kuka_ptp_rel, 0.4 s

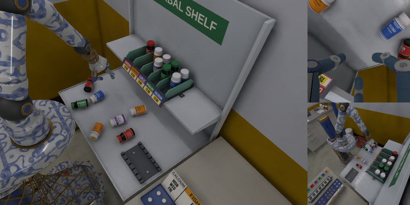R joints -36 23 -13 128 -5 6 -80, 485 169 937, 41 8 -91, -33 94 -6, 58, tips 0 -37 146, 32 19 147, -32 18 147. Torso joints 569. Base. Camera 142 -658 1728, 42 50 -76, 81 -59 5

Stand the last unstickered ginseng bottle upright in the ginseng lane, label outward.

PTP_REL {A1 -17.03, A2 11.93, A3 -3.89, A4 -5.71, A5 3.82, A6 -1.17, A7 11.00}
